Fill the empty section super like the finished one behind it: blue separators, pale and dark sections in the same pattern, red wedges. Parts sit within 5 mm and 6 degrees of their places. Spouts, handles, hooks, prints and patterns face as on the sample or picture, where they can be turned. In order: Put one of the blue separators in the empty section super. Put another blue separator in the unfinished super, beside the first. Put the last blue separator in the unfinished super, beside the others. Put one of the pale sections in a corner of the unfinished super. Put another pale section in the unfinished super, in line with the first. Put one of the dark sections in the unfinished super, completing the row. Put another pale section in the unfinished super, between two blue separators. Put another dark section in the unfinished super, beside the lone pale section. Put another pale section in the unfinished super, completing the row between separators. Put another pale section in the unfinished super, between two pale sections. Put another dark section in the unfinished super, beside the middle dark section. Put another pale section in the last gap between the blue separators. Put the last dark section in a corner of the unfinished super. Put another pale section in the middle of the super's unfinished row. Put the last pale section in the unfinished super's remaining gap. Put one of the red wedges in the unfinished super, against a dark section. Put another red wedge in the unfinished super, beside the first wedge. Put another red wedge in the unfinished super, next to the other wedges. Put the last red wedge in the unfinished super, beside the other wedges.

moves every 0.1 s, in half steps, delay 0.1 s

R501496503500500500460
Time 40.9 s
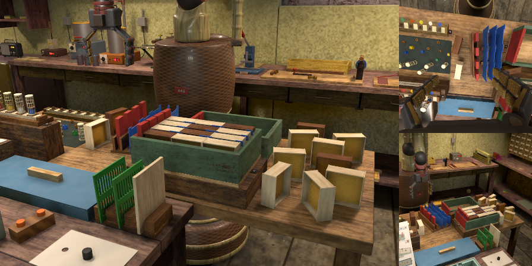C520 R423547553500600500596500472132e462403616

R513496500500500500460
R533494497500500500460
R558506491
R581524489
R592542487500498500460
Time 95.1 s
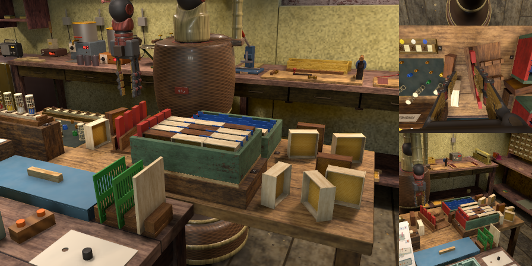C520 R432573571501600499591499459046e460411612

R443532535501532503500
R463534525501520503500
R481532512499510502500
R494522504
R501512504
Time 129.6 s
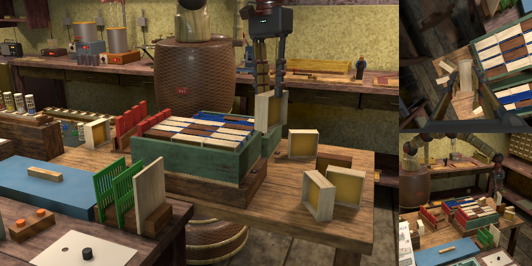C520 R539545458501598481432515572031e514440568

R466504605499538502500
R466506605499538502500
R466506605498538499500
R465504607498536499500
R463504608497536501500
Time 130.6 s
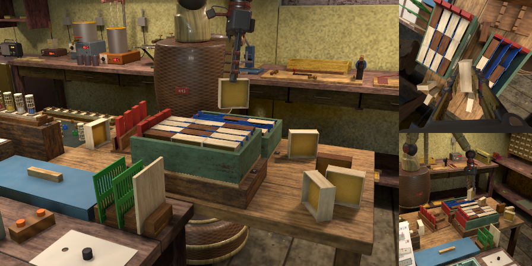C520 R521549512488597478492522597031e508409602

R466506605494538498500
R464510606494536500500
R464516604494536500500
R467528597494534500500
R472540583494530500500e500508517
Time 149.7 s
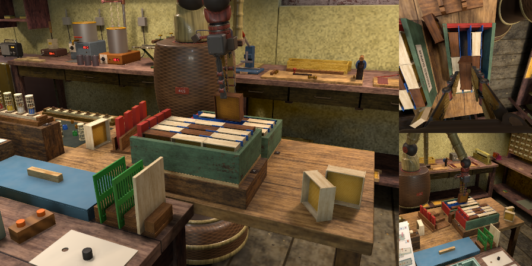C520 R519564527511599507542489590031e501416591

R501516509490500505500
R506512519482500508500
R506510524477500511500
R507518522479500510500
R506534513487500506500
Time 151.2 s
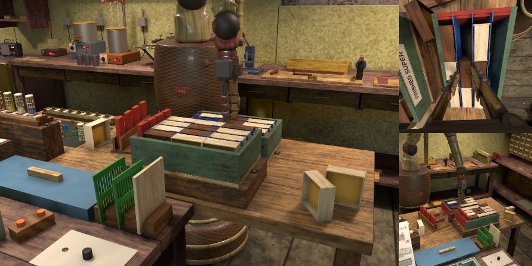C520 R522585530503599490542508590038e508424587

hold
hold
hold
R499470502500500500503
R493446502500502500500
R469436504501512498500
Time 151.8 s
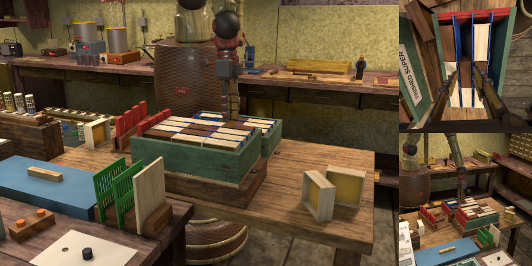C520 R522583530503599490542508590043e508423588

R438450512503526497500
R419466511503534497500
R412482513503536497500
R410490512503538499500
R410494514504538499500
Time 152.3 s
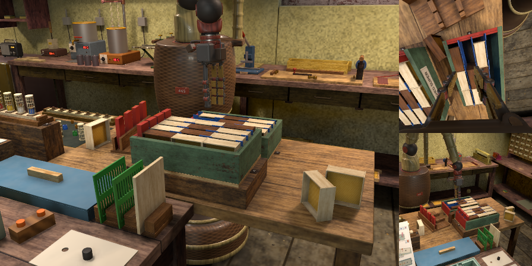C520 R506572532504599491561505579046e498415594

R410496514504538499500
R410496512503538499500
R410496512503538499500
R410496514502538501500
R410496514504538501500
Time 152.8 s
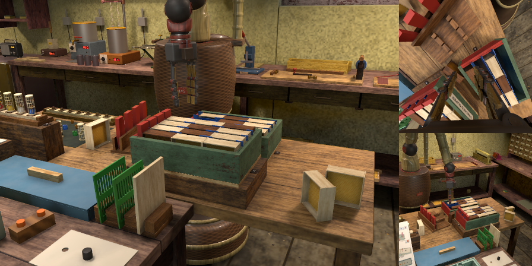C520 R483572535503600493584501554046e485414595

R410496512504538501500
R410496512503540499500
R410496512502538501500
R410496512504538501500
R410498512504538501500
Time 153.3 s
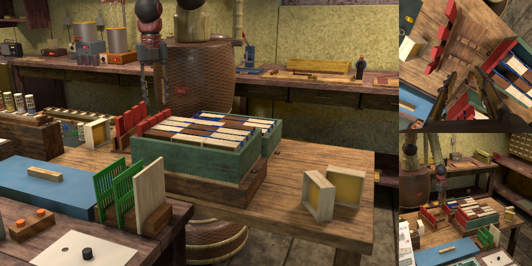C520 R459572538502600495598499521046e473415597

R410498514504538501500
R410496512502538501500
R410496512502538501500
R410500512502538501500
R410504512504538501500
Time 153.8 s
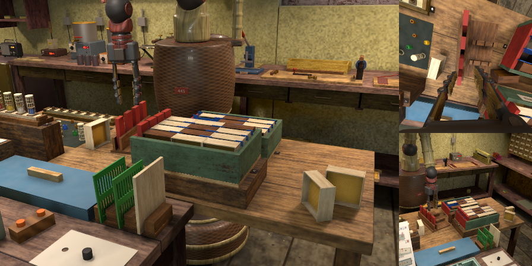C520 R436572541502600497599498486046e461417598

R412510513504538501500
R417522512501536503500
R426534511501532503500
R450538509501522503500
R475532504501512503500
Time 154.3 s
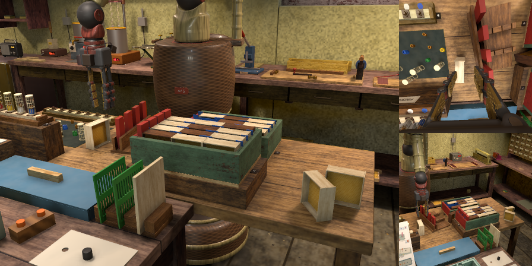C520 R413577544501600499589499455046e448423597

R495522502
R501512503
hold
hold
hold
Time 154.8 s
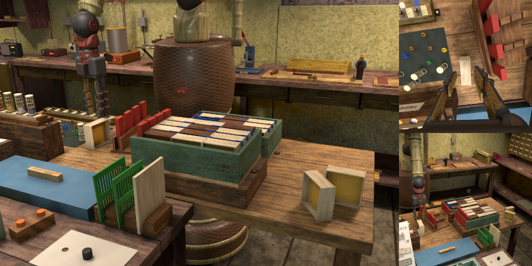C520 R409583544500600499587500450046e444428595

hold
hold
R504498499
hold
R504496501
hold
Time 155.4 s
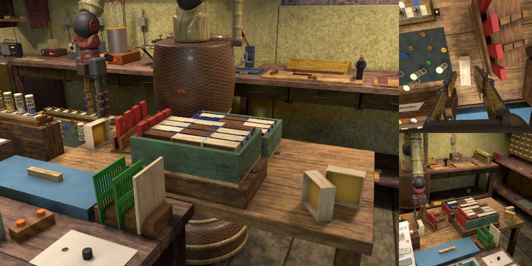C520 R410583544500600499587500450046e445428594

hold
R501510503500498500500
R499524502
R501530503500498500500
R501526503500498500482
R501514503
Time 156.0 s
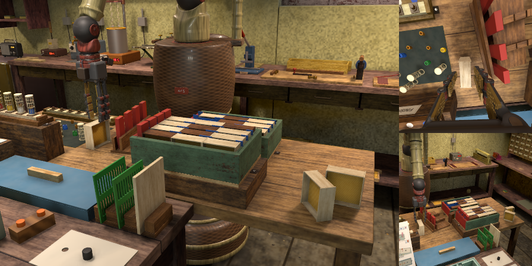C520 R410587544500600500587500451046e443431593

R501504503
hold
hold
hold
hold
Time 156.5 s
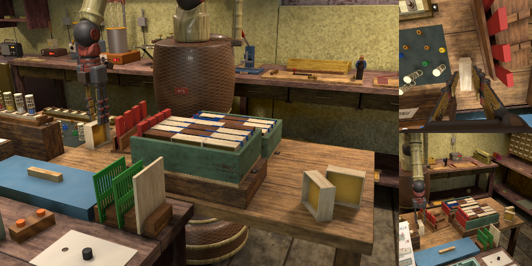C520 R410590544500600500587500452032e443433592

hold
hold
R502470501
R502440501
R500406500
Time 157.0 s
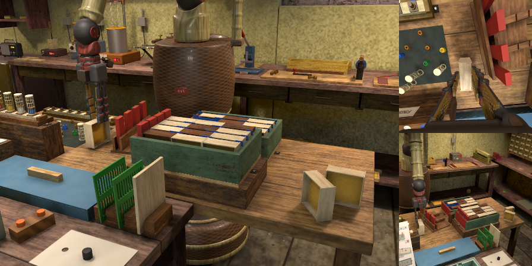C520 R409586544500600499587500452031e443431593

R503392503
R506382500500498500500
R516388497501492498500
R540414495503480499500
R562444493505468498500
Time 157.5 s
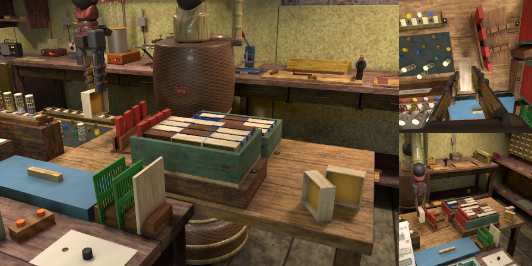C520 R412559544500600499589499455031e451415603

R577470494505460498500
R579484493503460497500
R578494496503460497500
R575498498504460495500
R574500495502460494500
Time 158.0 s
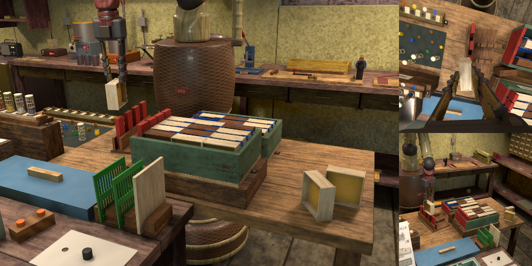C520 R431554542501600503599500489031e462409605

R574502495502462494500
R576504496502462494500
R576502496502460494500
R574502495502460494500
R574502495502462494500
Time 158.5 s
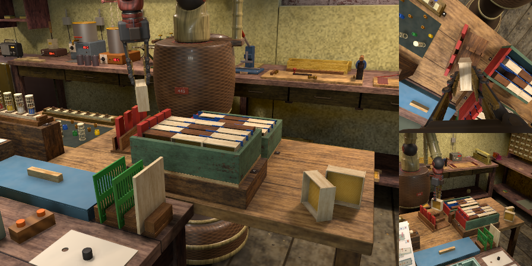C520 R451555540503600506597495525031e471408603

R574504495502462494500
R573504497502460494500
R572502496500460494500
R572502496501462492500
R572502496501462492500
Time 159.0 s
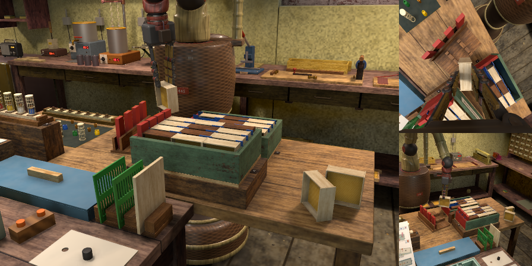C520 R471557538504599510582491557031e479409600

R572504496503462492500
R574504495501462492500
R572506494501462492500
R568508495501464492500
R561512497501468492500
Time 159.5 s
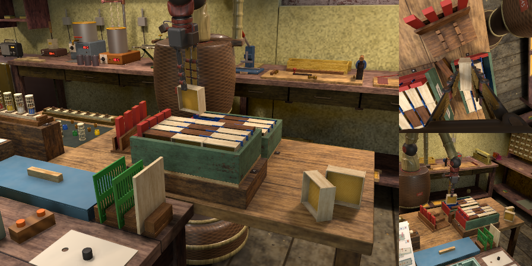C520 R491559536506599513557486581031e488411596

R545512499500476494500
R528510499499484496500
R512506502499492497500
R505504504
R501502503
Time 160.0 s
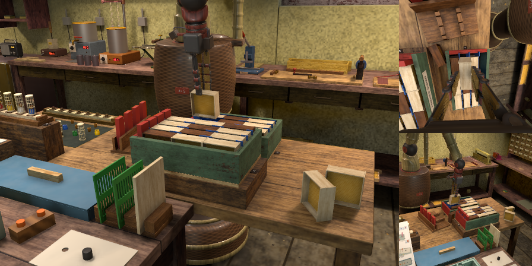C520 R500562535507599515542484589028e493414593

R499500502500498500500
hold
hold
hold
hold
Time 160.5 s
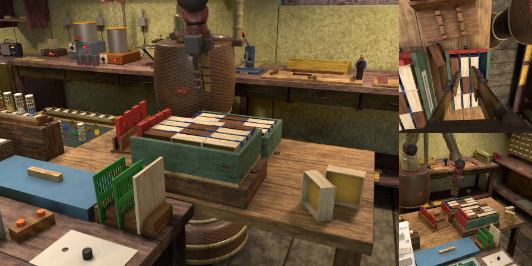C520 R500563535507599515541484590028e493414592

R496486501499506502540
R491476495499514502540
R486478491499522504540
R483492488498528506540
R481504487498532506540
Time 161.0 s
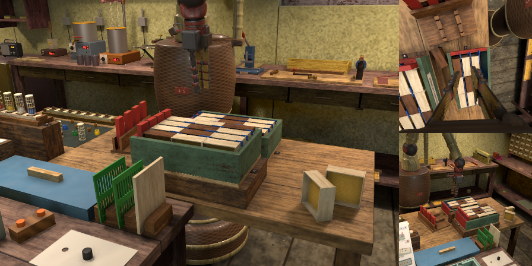C520 R498560533506599514552485584029e493413594

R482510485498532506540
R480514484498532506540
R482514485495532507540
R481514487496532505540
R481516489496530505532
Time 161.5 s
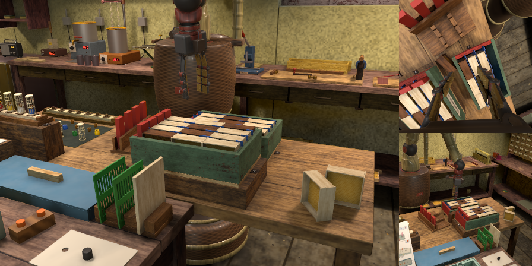C520 R493564529505599510575490566066e491415591

R481518487496532505500
R481518487496532505500
R481518487496532505500
R481520487497532503500
R481520487497532503500
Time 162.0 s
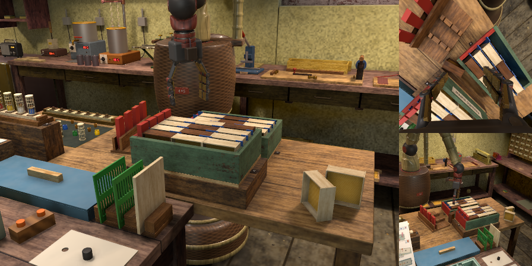C520 R489569525503600506591495541094e489418588

R481518487496530505500
R481520487496530505500
R482520485497532503500
R482520485495532502500
R481522487495530502500
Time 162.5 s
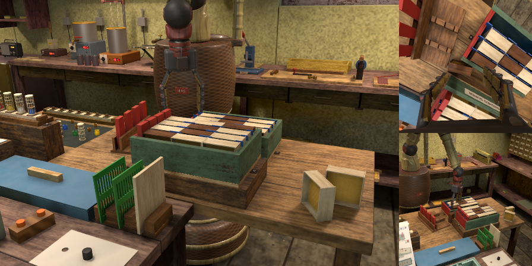C520 R484576520501600503599498514094e487423584

R483524489495530502500
R484524490497526503500
R488520491497520501500
R491514495497512501500
R494508498497506501500
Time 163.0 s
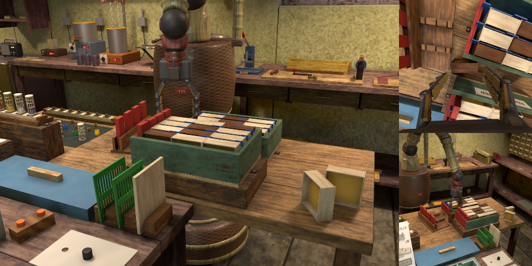C520 R480582517500600500600500491094e485428580

R497506503
R499502502498502499500
hold
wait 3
R499496504
R496496505
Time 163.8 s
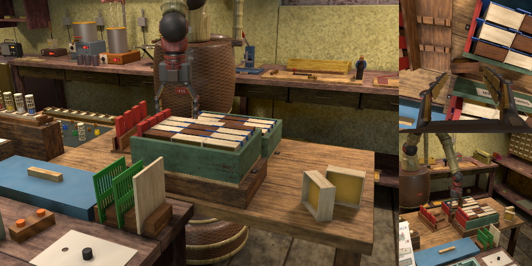C520 R480584516500600499599500488094e485429579

hold
hold
hold
R497514501
R497530503502500501500
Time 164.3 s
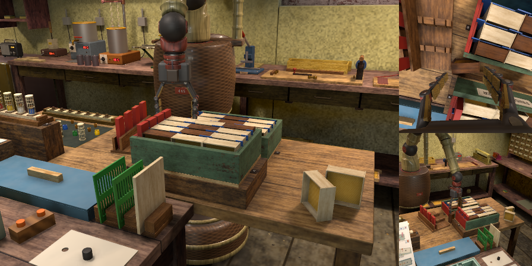C520 R480584517500600499599500488094e485429579

R497538503
R497530501
R499518504
hold
hold
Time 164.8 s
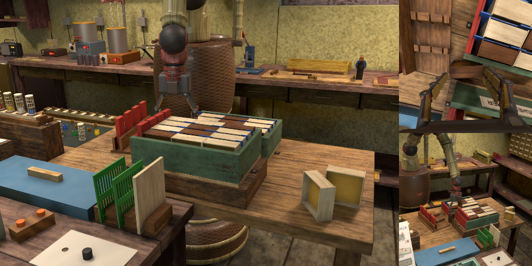C520 R479592517499600500599501488094e484435575

R499494502500498500487
hold
hold
hold
hold
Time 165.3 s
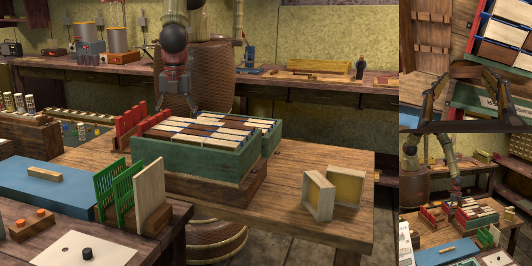C520 R479592517499600500599501489085e485435575

hold
hold
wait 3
R497472501
R497446501
R498414499
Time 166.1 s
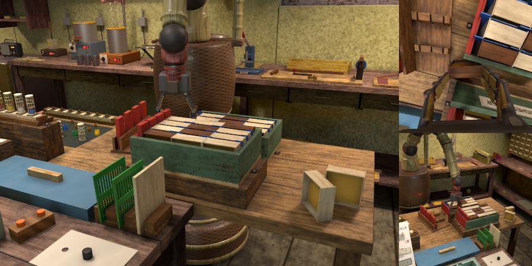C520 R479591517499600500599501489084e485434576

R499398504
R501386498
R509390499
R537408497501502498500
R570432496
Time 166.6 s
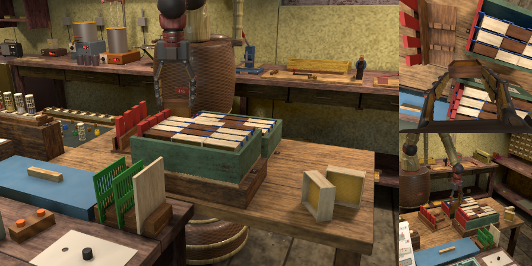C520 R480565516499600499599501489084e486418588

R596458494502502501500
R606478494
R607492492501502498500
R605498491
R605498491499502497500
